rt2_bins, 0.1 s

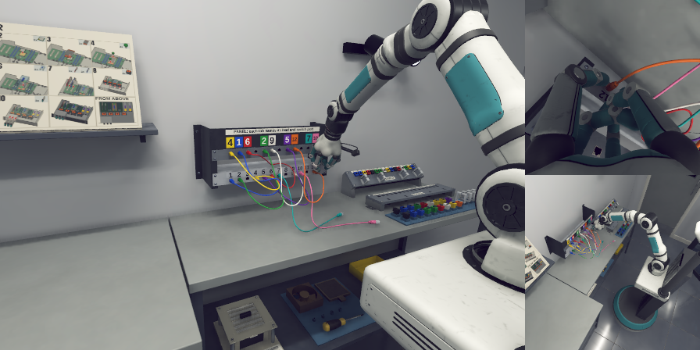R 754 -135 1047, 46 -11 -88, 23 97 0, 22, tips 0 -21 144, -15 5 113, 11 15 145, -9 16 146, 21 8 89. Base. Camera -106 509 1308, 88 -40 -27, -41 -91 2

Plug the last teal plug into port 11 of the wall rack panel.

0 118 123 137 129 133 126 221 128 128 128 128 128 128 128 128 128 127 127 128 128 128 128 128 128 128
